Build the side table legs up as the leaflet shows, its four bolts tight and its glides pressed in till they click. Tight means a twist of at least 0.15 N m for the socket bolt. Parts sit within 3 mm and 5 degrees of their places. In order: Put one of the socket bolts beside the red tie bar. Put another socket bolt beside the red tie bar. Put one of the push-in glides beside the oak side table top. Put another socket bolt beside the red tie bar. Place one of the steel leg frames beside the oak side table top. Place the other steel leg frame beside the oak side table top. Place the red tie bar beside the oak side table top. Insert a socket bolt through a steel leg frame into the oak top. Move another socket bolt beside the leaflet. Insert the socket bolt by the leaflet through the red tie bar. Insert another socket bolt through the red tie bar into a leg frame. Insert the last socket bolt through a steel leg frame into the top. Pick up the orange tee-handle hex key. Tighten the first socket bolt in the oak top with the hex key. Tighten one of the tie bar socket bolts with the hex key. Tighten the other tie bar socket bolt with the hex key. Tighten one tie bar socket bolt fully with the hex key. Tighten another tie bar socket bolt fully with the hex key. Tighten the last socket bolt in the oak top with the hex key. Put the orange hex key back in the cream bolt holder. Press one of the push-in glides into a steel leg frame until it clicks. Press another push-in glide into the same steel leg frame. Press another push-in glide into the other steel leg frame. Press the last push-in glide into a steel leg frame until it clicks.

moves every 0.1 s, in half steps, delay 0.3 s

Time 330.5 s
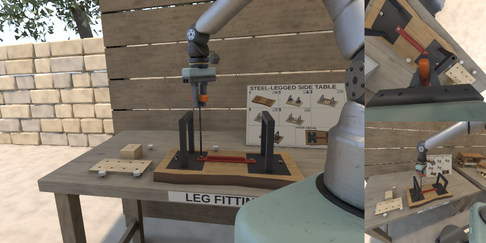C513 R513533445499600500418499443019e571436386

R503508499
R501510498
R499508497
R500504500
hold
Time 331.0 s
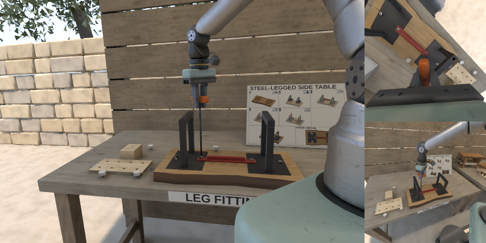C513 R514534445499600500418499443019e571436387

hold
hold
hold
R500502500501504498500
R503502499501532498500
R503502499500562500500
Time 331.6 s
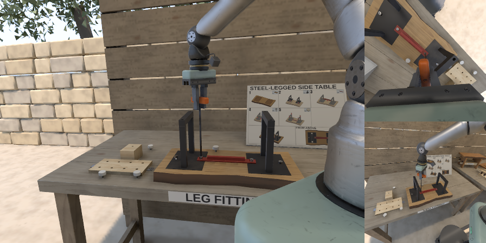C513 R514535445499600500418499443019e571436387

R502500501500574500500
R502500501499576497500
R503500499499576497500
R503500499501576498500
R503500499499576497500
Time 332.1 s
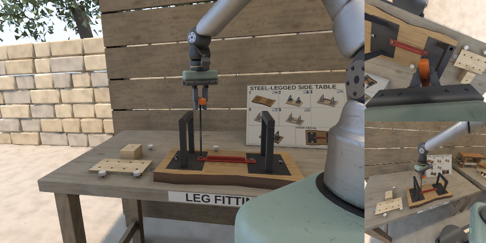C513 R514535445499600500400499494019e567434384

R503500499499570497500
R503500499501542498500
R503502499501514498500
hold
hold
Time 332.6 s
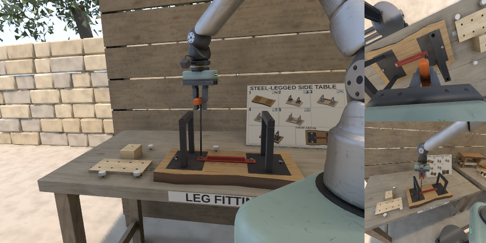C513 R514535444499600500416499554019e562432381

hold
R502500501499542497500
R503500499499586497500
R501500498501600498500
R501500498501600498500
R501500498499600497500
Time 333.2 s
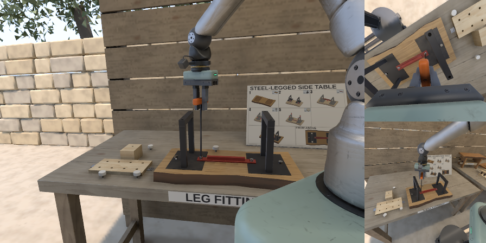C513 R515535445499600500431499572019e560431380

R501500498501600498500
R499500497501600498500
R498500499499600497500
R498500499499600497500
R499500497501600498500
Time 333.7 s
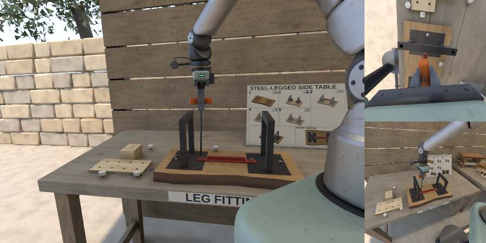C513 R515535444499600500520500598019e553430376

R500500500501602498500
R499500502500600500500
R499500502501600498500
R497500501501600498500
R497500501501600498500
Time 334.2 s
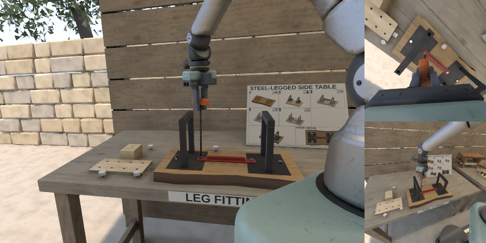C513 R514535443500600500593501538019e546429373

R499500502501600498500
R499500502501600498500
R501500503501600498500
R501500503501600498500
R501500503501600498500
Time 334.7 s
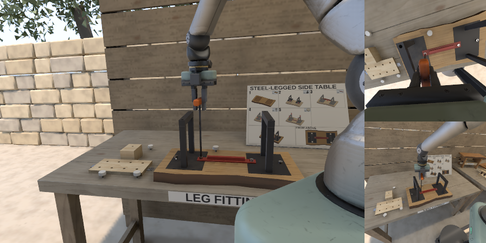C513 R513535444499600499584500445019e539430371

R501500503502600496500
R501500503502600496500
R503500504501600498500
R503502504501602498500
R503502504501600498500
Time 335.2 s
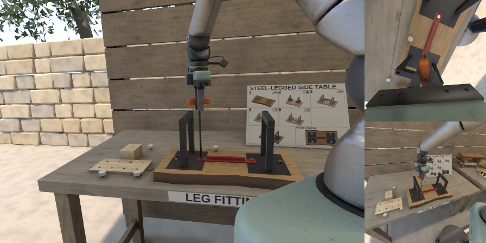C513 R513536444499600500502500400019e531432368

R504502502501600498500
R504502502501600498500
R504502502502592496500
R502500501502558496500
hold
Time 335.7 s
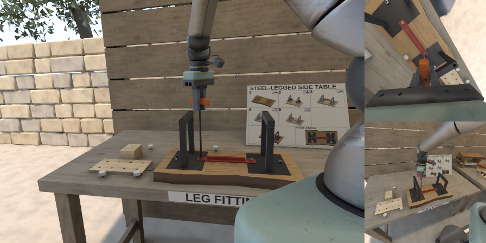C513 R514536445499600500418499442019e524434366

R502500501501502498500
hold
hold
R502494501
R502488501501492498500
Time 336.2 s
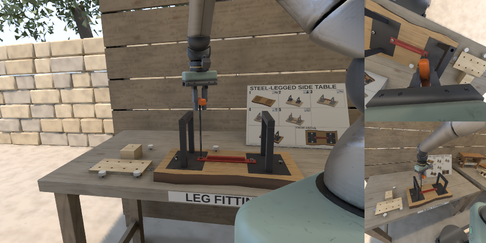C513 R514536445499600500403499474019e521436365

R500488500501454498500
R496494498500414500500
R496498498500400500500
R496498498500396500500
R496500498499396502500
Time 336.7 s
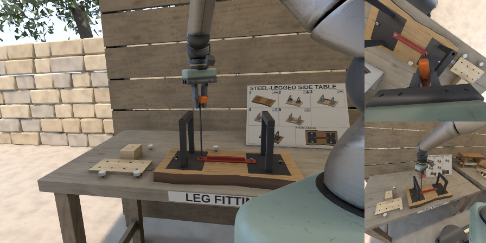C513 R514534445500600500418500443019e524434365

R498500499499396502500
R499498497502394501500
R500498496502394501500
R500498496500394500500
R501500498500396500500
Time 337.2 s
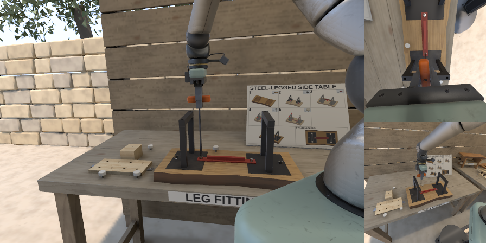C513 R513534444500600500505500400019e533431367

R501500498500396500500
R502498496500394500500
R502498496500394500500
R503498499500396500500
R504500500500396500500
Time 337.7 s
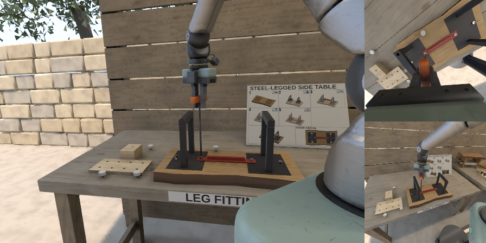C513 R513533443499600500588501452019e540429370

R503500499500394500500
R503498499502394501500
R504498502502394501500
R504500502501396498500
R501500503501396498500
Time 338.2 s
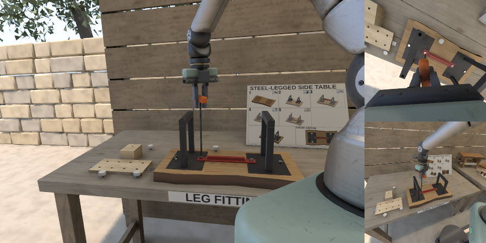C513 R514533443499600500587501550019e547428372

R501498503500394500500
R504498502500394500500
R501500503500396500500
R499500502502396501500
R498498504502394501500
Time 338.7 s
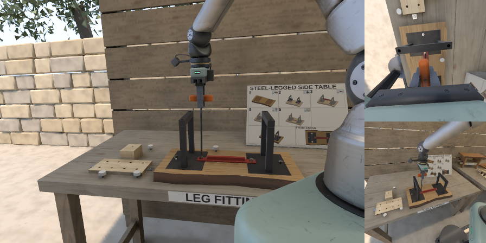C513 R515533444500600500503500600019e554429376

R499498502500402500500
R499502502500440500500
R499506502500480500500
R500504500
hold
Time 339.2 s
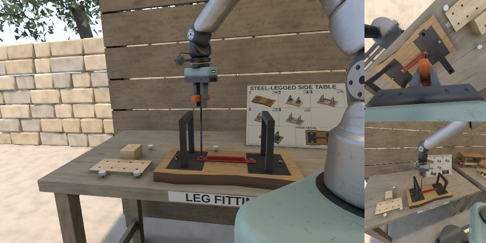C513 R515533445499600500426500567019e560431379

R500500500500500500500
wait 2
R498500499
R496502498
R498508499
R500510500
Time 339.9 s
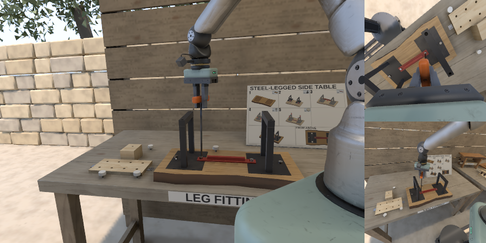C513 R515534445499600500425500566019e560431380

R500506500
R500502500500506500500
R501502498500544500500
R502500496500584500500
R502500496500600500500
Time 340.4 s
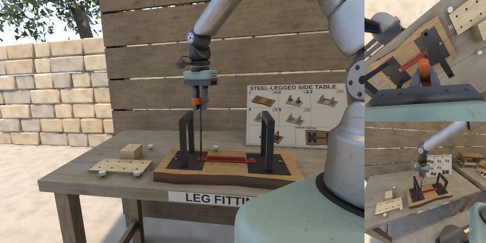C513 R514535445500600500425500566019e559431380

R501500498498604499500
R499500497498604499500
R499500497498604499500
R499500497500604500500
R499500497498604499500
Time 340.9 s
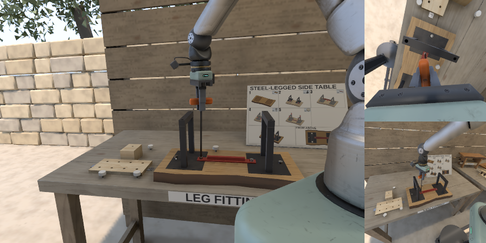C513 R514536444499600500499500600019e553430377

R496500498498604499500
R496500498498602499500
R498500499498604499500
R498500499500604500500
R498500499498604499500
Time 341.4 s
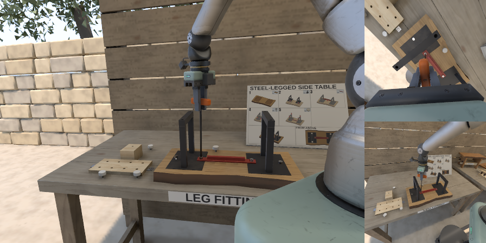C513 R514536443499600500584501555019e546429373

R497500501498604499500
R499500502498604499500
R499502502500604500500
R499502502500604500500
R499502502498604499500
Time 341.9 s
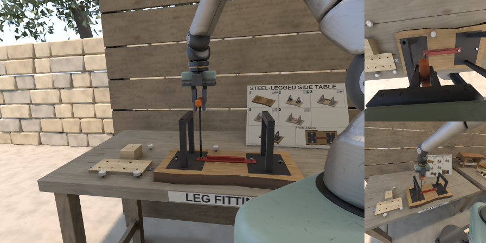C513 R513536444499600500591500459019e539430370

R499502502498604499500
R501502503500606500500
R501502503500608500500
R501502503498608499500
R501502503499610497500
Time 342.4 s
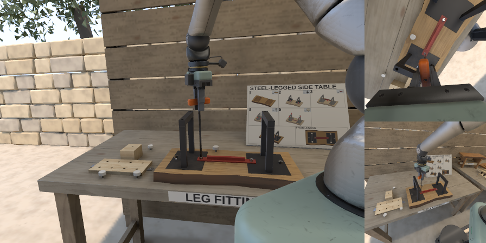C513 R513536444499600500516500401020e531432368

R504502502501612498500
R504502502500612500500
R504502502500606500500
R503502504500570500500
hold
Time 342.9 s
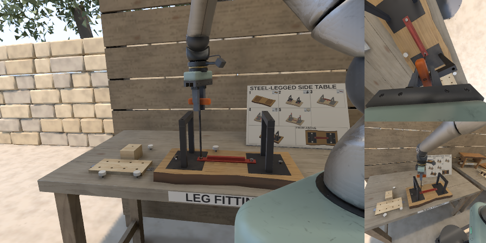C513 R513536444499600500427499432026e523435365

hold
R502502501
R502502501501508498500
R500500500501492498500
R500500500500476500500
R500500500500480500500
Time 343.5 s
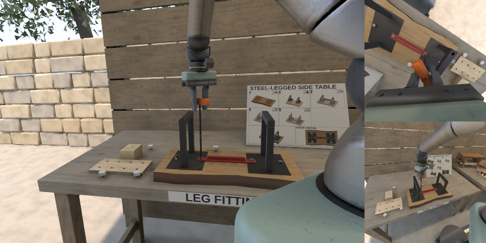C513 R513536445499600500407499462029e521436365

hold
hold
R500500500500508500500
hold
hold
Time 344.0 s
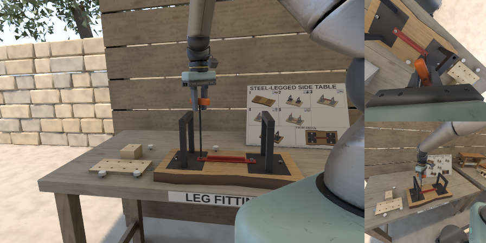C513 R513536445499600500414499449025e522435365

R500500500500486500500
R500500500500470500500
R500500500500478500500
hold
hold
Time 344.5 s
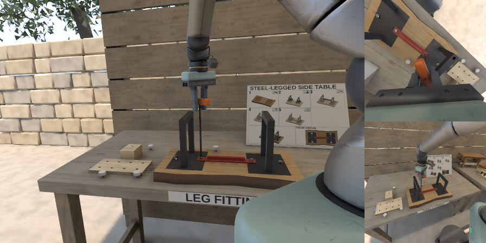C513 R513536445499600500419500442023e523435365

R500500500500482500500
R498500499500466500500
R500500500500476500500
hold
hold
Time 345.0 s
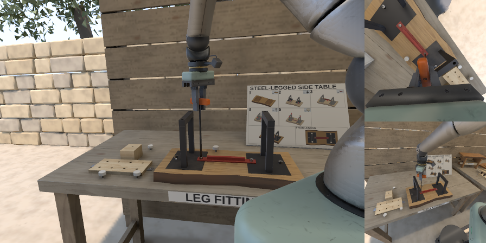C513 R513536445500600500431500428020e525434366

R500500500500506500500
R498498499500512500500
R498494499
R500492500
R500494500
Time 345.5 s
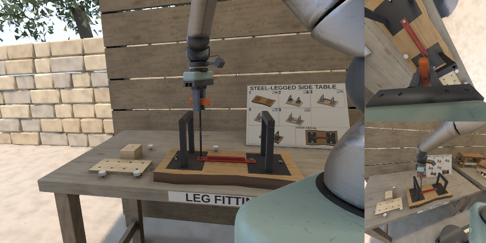C513 R513536445500600500434500425019e525434366

hold
hold
R500494500500496500500
R499486497500490500500
R498478487500476500500
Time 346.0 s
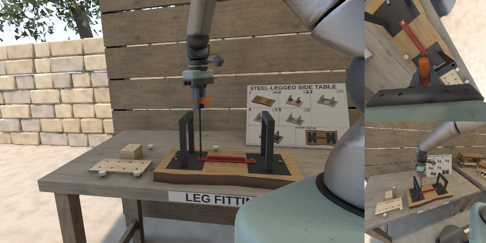C513 R513535444500600500432500427019e525434365

R496472478500458500500
R492468468500438500500
R491466461500422500500
R490464456500412500500
R489464453500406500500
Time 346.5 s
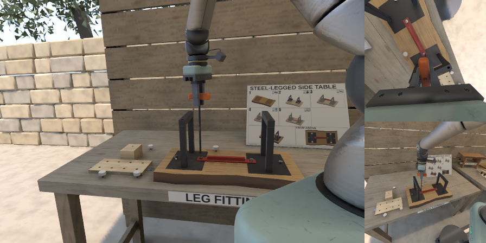C513 R512529441499600500453500412019e529429361

R488466450500404500500
R487466452500402500500
R487470457500402500500
R487478466500402500500
R484486475500402500500
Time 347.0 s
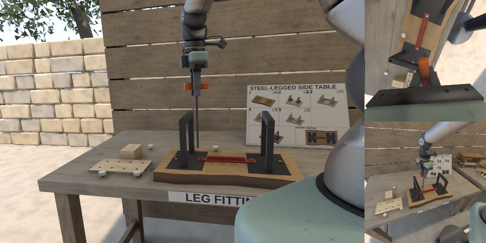C513 R509520428499600500538501408019e540420352

R482492483500402500500
R481500492500404500500
R480504499500406500500
R479508500500406500500
R478508499501404498500
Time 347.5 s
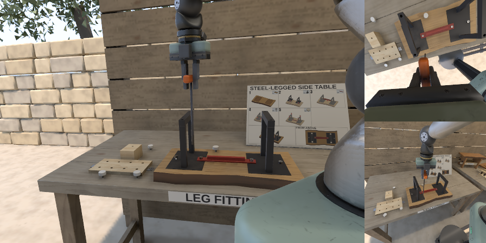C513 R505515421499600500597501478019e545418349

R478506499502402501500
R479506500502400501500
R480506499500400500500
R479508498500402500500
R479508500502402501500
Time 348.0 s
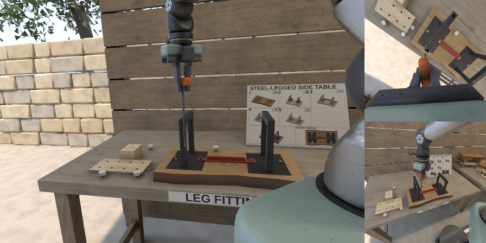C513 R499517420499600500576501565019e545419353

R478506502502402501500
R480506503500404500500
R484508509501404498500
R487510520502404501500
R489512533502402501500
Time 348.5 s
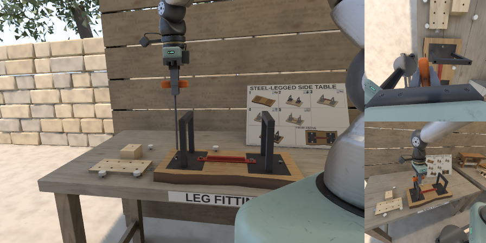C513 R493519421499600500491500600019e545421358

R496514546500400500500
R498516555500400500500
R500518559502400501500
R500518559502400501500
R500516559502404501500
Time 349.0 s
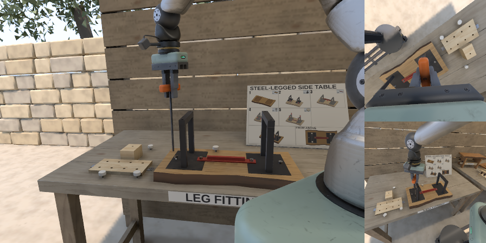C513 R490522429500600500414500550019e545427370

R501518557500408500500
R500520547500424500500
R499522536502442501500
R500522521502462501500
R501520512500480500500
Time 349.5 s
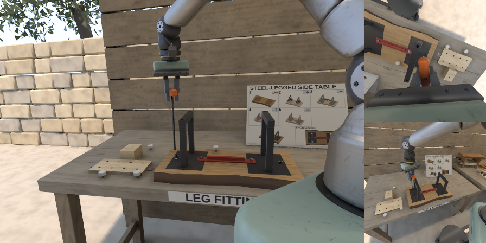C513 R490528446499600499407499463019e548437385

R500516504e505512512
R500510500e509508509
Re506504506
hold
hold
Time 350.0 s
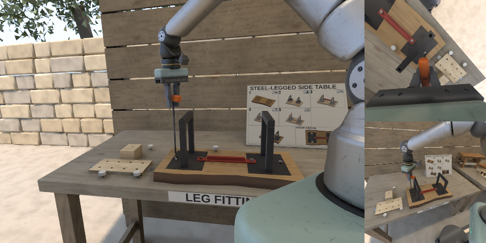C513 R490533450499600500419499441019e549442389

R500502500
R502506501
R502508501
R502508501
R500506500
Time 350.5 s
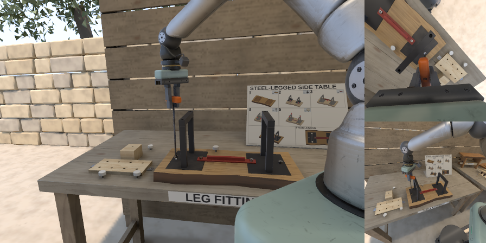C513 R490534450499600500419499441019e550442390

R500502500503498499500
hold
hold
hold
R501502503500506500500
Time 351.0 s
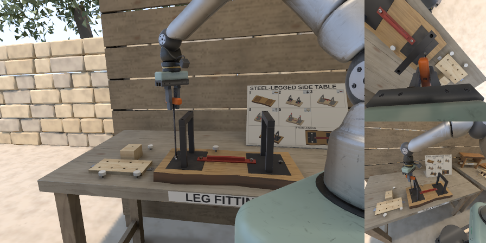C513 R490535450499600500420500440019e549442390

R502502501500534500500
R502502501500562500500
R502502501501574498500
R502502501501576498500
R503500499501576498500
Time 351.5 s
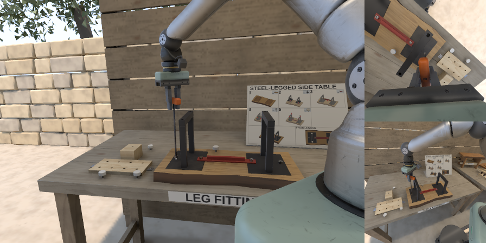C513 R491535450499600500407499462019e548442389

R503500499500576500500
R503500499500576500500
R503500499501572498500
R500502500501544498500
hold
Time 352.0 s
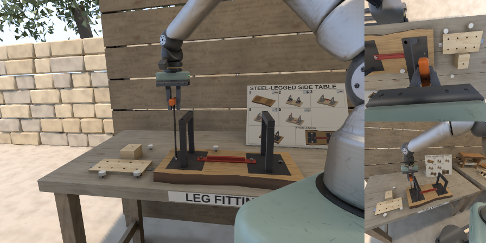C513 R491535450499600500406499535019e544440385

R502504501
hold
hold
hold
R502500501501544498500
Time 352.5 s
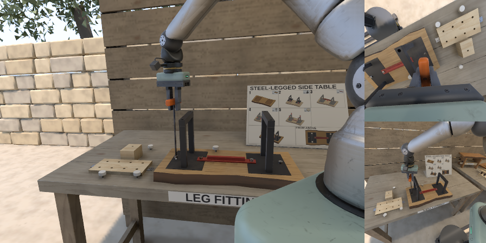C513 R491536450499600500415499552019e542439385

R503500499499586497500
R501500498501598498500
R501500498501600498500
R501500498500602500500
R501500498500602500500
R501500498501600498500
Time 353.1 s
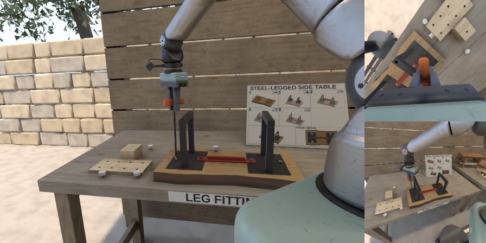C513 R491536449499600500460499592019e538439381

R498500499501600498500
R498500499501600498500
R498500499500600500500
R500500500500600500500
R498500499501600498500
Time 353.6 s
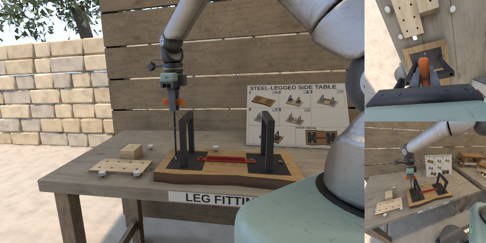C513 R491536449500600500554500584019e531438377

R497500501501600498500e468506483
R499502502501600498500
R499502502501600498500
R499502502503600499500
R499502502503600499500
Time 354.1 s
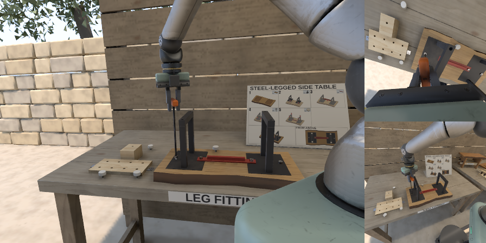C513 R491536449500600500600500503019e524440373

R498502504501602498500
R500502504501602498500
R501502503503600499500
R501502503503600499500
R500502504501600498500e469518486
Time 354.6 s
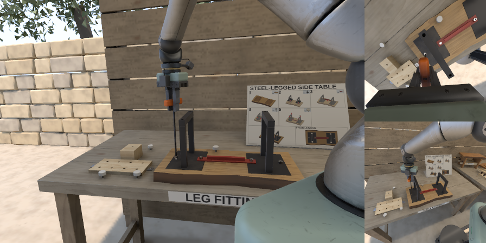C513 R490536449500600499558500419019e517442370

R502502505501600498500
R503502504503600499500
R504502502503600499500
R502502501501600498500
R503502504501600498500
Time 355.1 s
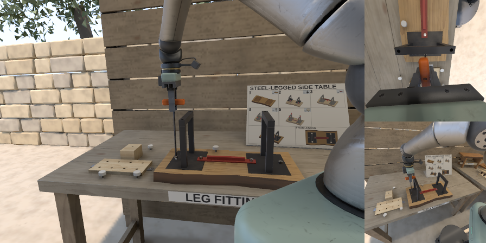C513 R490536450499600500466499406019e510446367

R504502502501594498500
R502502501501558498500
hold
hold
hold
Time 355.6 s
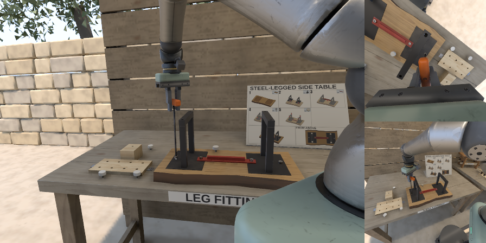C513 R491536450499600500405499468019e505450365

R502494501
R502488501503492499500
R500488500503456499500e504492500
R498494499501416498500
R496498500500398500500
